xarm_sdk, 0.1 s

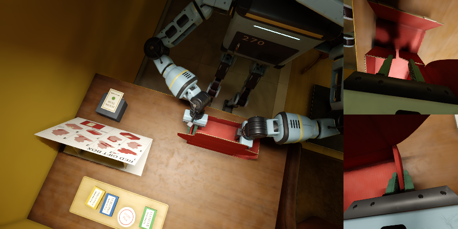R 508 -166 36, 48 5 -88, 11 -99 0, 17. L 477 63 81, 7 -1 -100, 99 10 7, 43. Base. Camera 753 -184 1074, -27 -10 -96, -35 94 0
right.set_servo_cartesian([508.1, -166.5, 36.2, 179.7, -28.8, 6.2])
right.set_gripper_position(128)
left.set_servo_cartesian([476.7, 62.9, 80.9, 176.1, 0.8, 95.5])
left.set_gripper_position(330)
base.move(0.0, 0.0, 0.0)

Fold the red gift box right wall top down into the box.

right.set_servo_cartesian([508.4, -169.6, 27.3, 179.8, -27.7, 6.3])
right.set_gripper_position(1)
left.set_servo_cartesian([473.2, 64.6, 67.9, 176.9, 0.3, 95.4])
left.set_gripper_position(341)
base.move(0.0, -0.2, 0.0)
